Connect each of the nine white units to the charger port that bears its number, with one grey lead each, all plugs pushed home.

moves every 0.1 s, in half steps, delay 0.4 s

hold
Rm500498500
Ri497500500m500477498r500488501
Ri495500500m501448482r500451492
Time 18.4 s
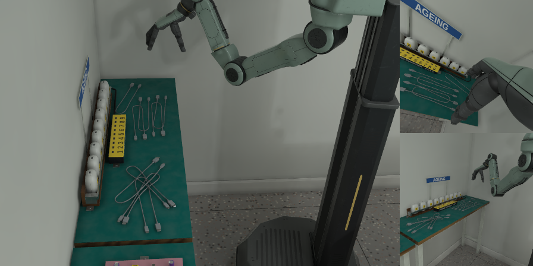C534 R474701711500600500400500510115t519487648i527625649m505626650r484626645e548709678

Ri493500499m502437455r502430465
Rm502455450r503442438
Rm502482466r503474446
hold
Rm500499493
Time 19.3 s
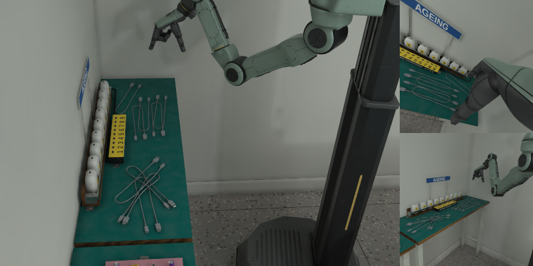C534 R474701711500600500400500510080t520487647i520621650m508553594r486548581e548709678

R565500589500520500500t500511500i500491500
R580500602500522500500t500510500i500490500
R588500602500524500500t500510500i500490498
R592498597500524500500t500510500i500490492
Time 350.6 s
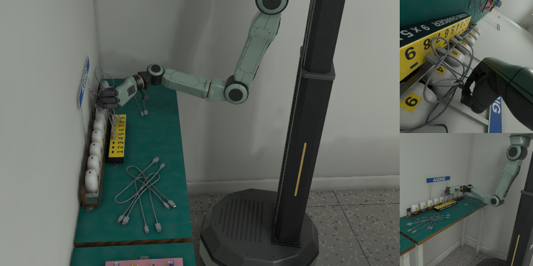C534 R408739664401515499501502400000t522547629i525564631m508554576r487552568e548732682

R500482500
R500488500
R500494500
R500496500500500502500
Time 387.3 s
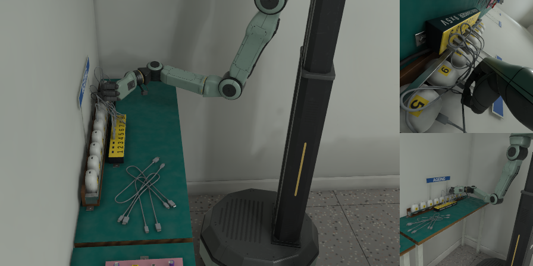C534 R405742684401510501499501400000t521547629i525564631m508554576r487551568e543731688

hold
R502506500
R502500500
R500494500
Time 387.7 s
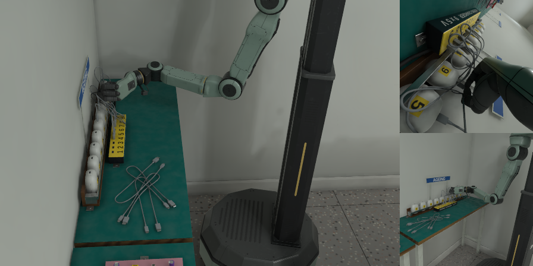C534 R405742684401510501499501400000t521547629i525564632m508554576r487551567e543731688

R500490500
R500492500t502506497i501493496r500501500
R500496500t502504498i501495497
Rm500500501
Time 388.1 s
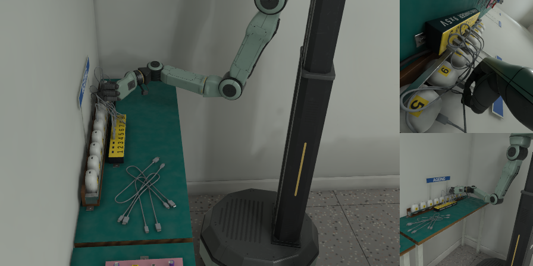C534 R405742684401511501499501400000t521547629i525563631m508554575r487551567e543731688

Rr500500501
hold
hold
R504500499502500498500
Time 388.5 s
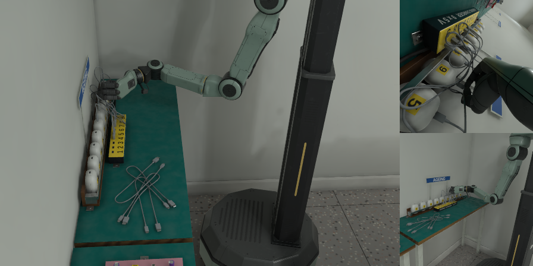C534 R405740684401511501499501400000t521547629i525563631m508554575r487552567e543731688

R506500501503500495500
R506504501
R502510500
R500510500
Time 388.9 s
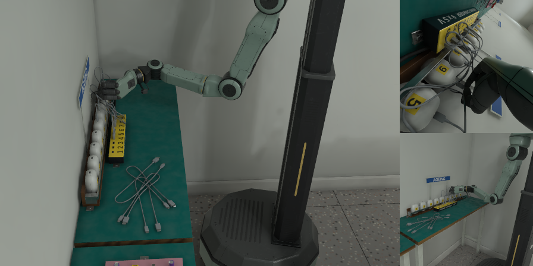C534 R405740684401511501499502400000t521547629i525563631m508554576r487552568e543731688

R500510500
R500508500
R500506500
R500506500t502505498i501494497
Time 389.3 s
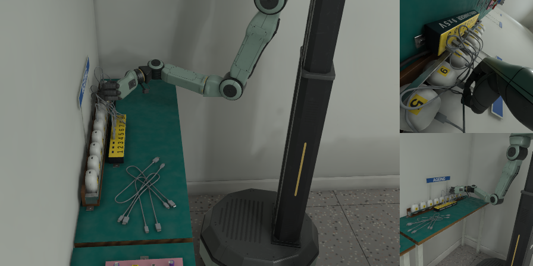C534 R406742684401513502499502400000t521547629i525563631m508554576r487552568e544731688

Rt502506497i502493496
Rt502507497r500500499
Rt502508496i501492495
Rt502509495i501491494m500500499
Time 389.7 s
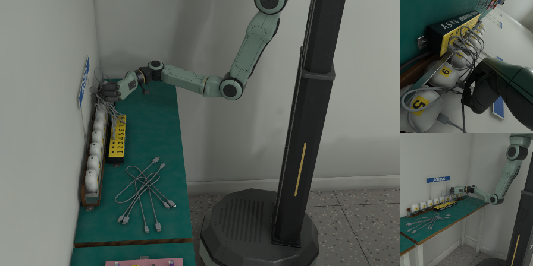C534 R406742684401512502499502400000t521547629i525563631m508554576r487552568e544731688

R500504500
hold
R500498500
R500492500
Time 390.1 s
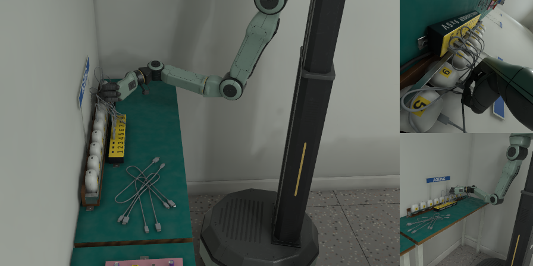C534 R406743684401513502499502400000t521547629i525563631m508554576r487552567e544731688

R500488500t502508496i501492495
R500488500t501505498i500494497
R500492500t501504498i500495497
R500496500m500500501
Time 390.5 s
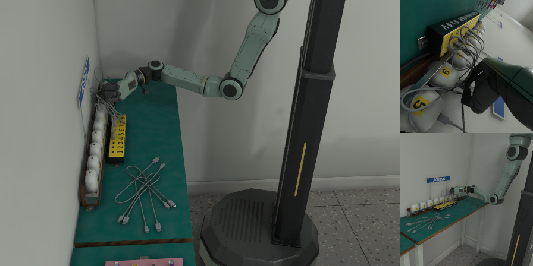C534 R406742684401513502499503400000t521547628i526563631m508554575r487552567e544731688

R500498500r500500501
hold
hold
R495500497
